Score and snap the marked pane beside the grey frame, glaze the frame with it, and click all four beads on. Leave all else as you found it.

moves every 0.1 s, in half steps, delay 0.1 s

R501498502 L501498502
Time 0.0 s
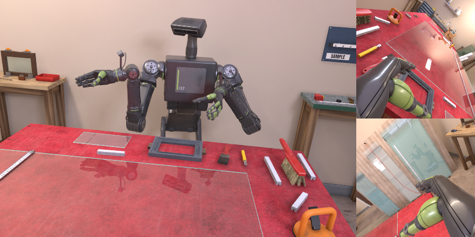C521 R401594589439530426423501564096t515488623i521606624m504606625r487607622l472604602e456654625 L536609576415528456451485586096t515512623i521394624m504394625r487393622l472396602e611651636

R501492502 L501492502
R501478502e499482498 L501478502e499482498
R501462502e500464500 L501462502e500464500
R501452502e501454497 L501450502e499454498
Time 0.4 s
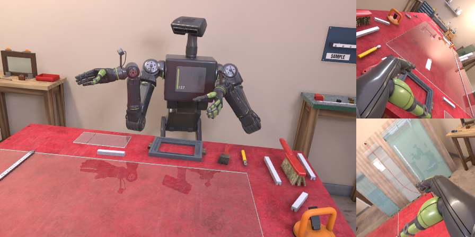C521 R401591589439530426423501564096t515488623i521606624m504606625r487607622l472604602e456652624 L536606576415528456451485586096t515512623i521394624m504394625r487393622l472396602e611649635

R501448502e500452493 L501448502e499454494
R501452502e500454496 L501452502e498456497
R501460502e500462504 L501462502e500462504
R499476503e502476515 L499476503e504470514
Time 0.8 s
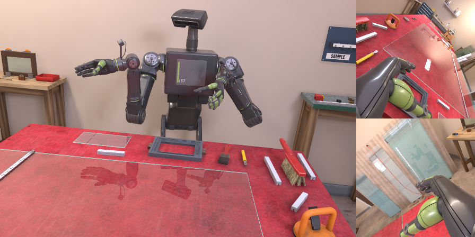C521 R401579589439530426423501564096t515488623i521606624m504606625r487607622l472604602e456640623 L536595576415528456451485586096t515512623i521394624m504394625r487393622l472396602e611637634

hold
hold
hold
hold
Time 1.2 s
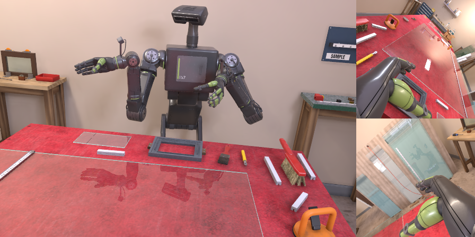C521 R401579589439530426423501564096t515488623i521606624m504606625r487607622l472604602e456639625 L536594576415528456451485586096t515512623i521394624m504394625r487393622l472396602e611636636

hold
E507500
E528500
L501498502 E560499
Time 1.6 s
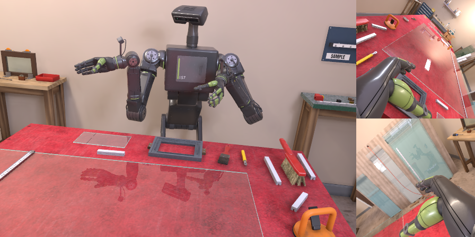C521 R401579589439530426423501564096t515488623i521606624m504606625r487607622l472604602e456639625 L536594576415528456451485586096t515512623i521394624m504394625r487393622l472396602e611636636

E593498
E616498
E623498
E612498
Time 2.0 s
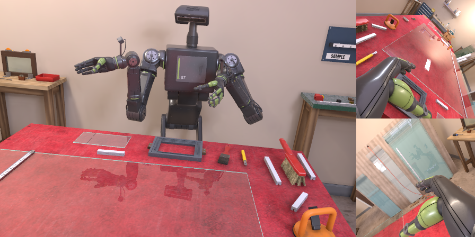C521 R401579589439530426423501564096t515488623i521606624m504606625r487607622l472604602e456639625 L536594576415528456451485586096t515512623i521394624m504394625r487393622l472396602e611636636

E585498
E550499
hold
hold
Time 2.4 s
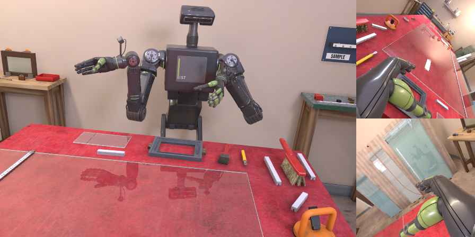C521 R401579589439530426423501564096t515488623i521606624m504606625r487607622l472604602e456639625 L536594576415528456451485586096t515512623i521394624m504394625r487393622l472396602e611636636

hold
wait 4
Ri499500500m500490500r500497501
Ri497500500m500466493r500476499l501488505
Ri495500500m501445471r501442481l504457504
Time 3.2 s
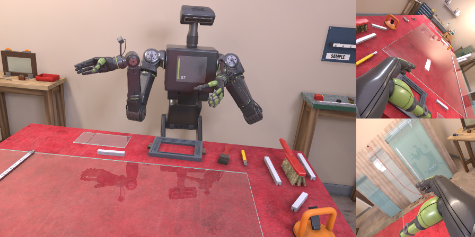C521 R401579589439530426423501564096t515488623i521606624m504600625r487604622l472604602e456639625 L536594576415528456451485586096t515512623i521394624m504394625r487393622l472396602e611636636

Ri495500500m502451457r502440455l507437480
Rm502474462r503463450l506451456
Rm501492480r501489468l502478458
Rm500498493r501499489l500498477
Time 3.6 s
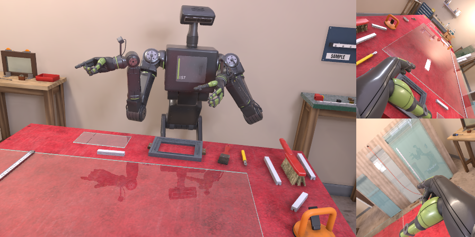C521 R401579589439530426423501564072t515488623i515605624m506545585r489540581l478540585e456639625 L536594576415528456451485586096t515512623i521394624m504394625r487393622l472396602e611636636

Rm500500495
Rm500500496r500501495l501501496
Lt509495502i500496498m500499500
Lt540471500i501488494m500489498r500496499l500499499
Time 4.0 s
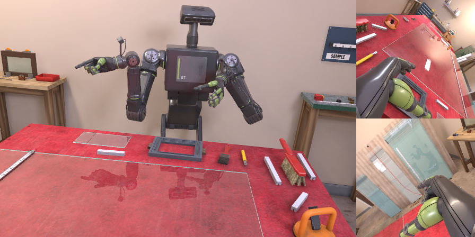C521 R401579589439530426423501564072t515488623i515605624m506544575r490540569l478538561e456639625 L536594576415528456451485586096t515512623i521394624m504394625r487393622l472396602e611636636

Lt558440485i504472483m500473493r498485494l497496497
Lt547416465i505465474m500465486r497477489l493488491
Lt506413453i505471476m500471483r496474484l489482485
Lt482440465i502487487m501485489l491484485
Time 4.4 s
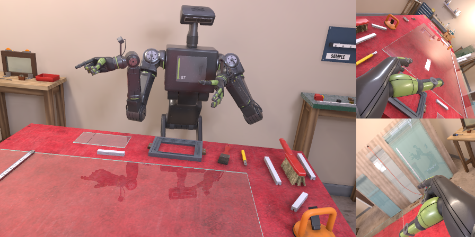C521 R401579589439530426423501564072t515488623i515605624m506543575r490540566l479539560e456639625 L536594576415528456451485586062t580441601i525366607m504362615r485374614l468390598e611636636

Li501495494m501490491r498490492l495492491
Lt487491496i500499498r499491491l498497496
Lm500495495
Lt497499500
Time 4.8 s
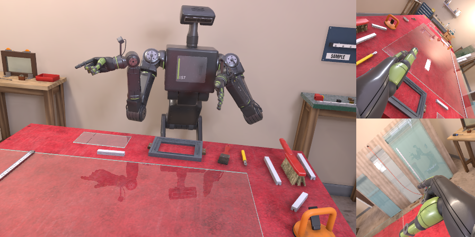C521 R401579589439530426423501564072t515488623i515605624m506543575r490540566l479539560e456639625 L536594576415528456451485586029t557397575i526357597m505348604r483357600l461378586e611636636

Lt499499499r500499499
hold
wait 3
R504496499500498500500t500501501i500498501 L503498503
R515492483503492503500t500512501i500483499 L514500503499506496500
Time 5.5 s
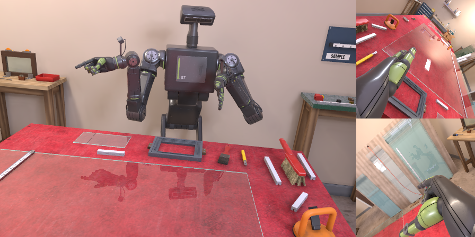C521 R401578589440530426423501563071t515488623i515605624m506543575r490540566l479539560e456639625 L536594576415528456451485586029t556396574i527357597m505347602r482355598l460377586e612636636

R528490462508482508500 L528504505499510489500
R544484441513472514500t500513501i500487495 L544510507500516484500
R554480427516466517500i501487483e497490487 L554512508499520479500
R562480421518462517500t500504497i501489485e496488484 L556512508500522477500
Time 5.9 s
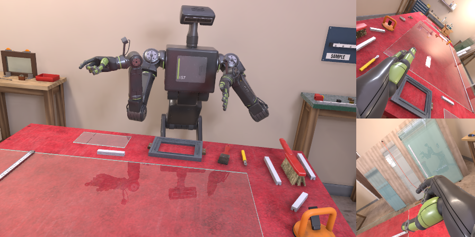C521 R409576576452533419413489548046t515503625i515583618m506543575r490540566l479539560e457637623 L544597577414538465459491591029t556396574i527357597m505347602r482355598l460377586e625630641

R565482424520462520500t500506493i501490490e500486485 L556512508500522477500
R570484427517462521500t500511485i500498497e503488486 L556512508500522477500
R574484430517462521500t500511484i500497499e502488486 L553512510500522477500
R579486436517462521500t501510489e498484485 L553512510500522477500
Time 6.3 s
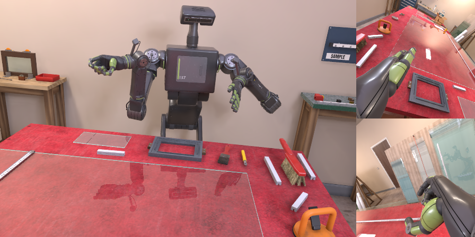C521 R423573561468539413406473522032t516513614i516575608m506543575r490540566l479539560e457635620 L555600578417550477472497596029t556396574i526357597m505347602r482355598l460377586e637622648

R579488440517464523500t500501502i501495499m500500499e487484486 L553510510498522477500
R583492443516464525500t500512500i502486495m500500497r500500498l500500498e489484485 L553510510498522477500
R586494446514464524500t500503498i500499500m500500499r500500499l500501500e500486485 L553512510500522477500
R589494451514462524500t501515491i501491497m500500498r500500498l500500499e506486485 L551512509500522477500
